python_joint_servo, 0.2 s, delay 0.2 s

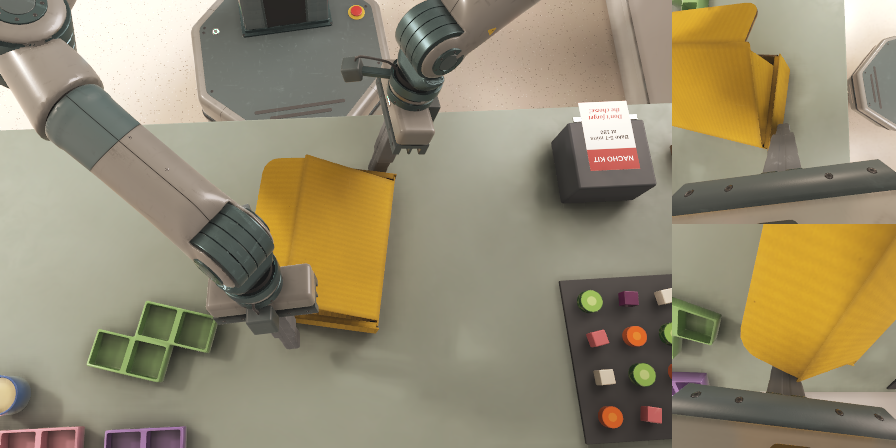R joints 102 14 -108 58 -79 64 49, 847 -76 54, 33 14 -94, 6 98 16, 0. L joints 120 31 -123 112 99 -50 -17, 609 94 51, 22 -22 -95, -97 1 -23, 0. Torso joints 528. Base. Camera 923 -28 899, -26 5 -96, 16 99 1
right.servo_j([1.788, 0.238, -1.886, 1.012, -1.381, 1.122, 0.847])
right.gripper.move(0.000)
left.servo_j([2.103, 0.534, -2.144, 1.957, 1.734, -0.876, -0.298])
left.gripper.move(0.000)
torso.move(0.528)
base.move(0.000, 0.000, 0.000)

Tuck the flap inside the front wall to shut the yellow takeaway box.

right.servo_j([1.885, 0.470, -1.951, 1.455, -1.455, 1.069, 1.055])
left.servo_j([2.073, 0.602, -2.145, 1.851, 1.789, -0.909, -0.482])
